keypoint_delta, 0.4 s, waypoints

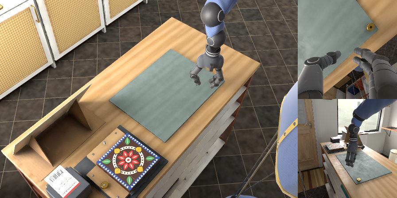R 264 1097 948, -1 100 0, 100 1 -1, 36, tips 0 -30 177, 15 28 178, -15 28 178. Base. Camera 1189, 1 79 61, 100 -1 0

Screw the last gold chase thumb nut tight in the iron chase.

R564503571498501484504500513t500500500i500500500m500500500 B500500500
